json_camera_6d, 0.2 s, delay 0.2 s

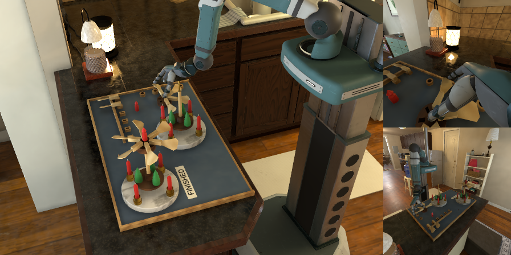R -128 -162 1810, -54 78 30, -43 -57 70, 66, tips 17 -8 124, 15 102 125, 6 43 67. Base. Camera 2008, -1 -76 -65
{"arm": {"position": [-0.128, -0.162, 1.810], "rotation": [-0.720, -0.250, -0.647, -0.431, -0.570, 0.700], "gripper": 0.066, "thumb": [0.017, -0.008, 0.124], "index": [0.015, 0.102, 0.125], "middle": [0.006, 0.043, 0.067]}, "base": [0.000, 0.000, 0.000]}

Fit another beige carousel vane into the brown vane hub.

{"arm": {"position": [-0.115, -0.180, 1.803], "rotation": [-0.727, -0.260, -0.635, -0.410, -0.577, 0.706], "gripper": 0.068, "thumb": [0.015, -0.010, 0.124], "index": [0.015, 0.103, 0.124], "middle": [0.006, 0.044, 0.074]}, "base": [0.000, 0.000, -0.001]}
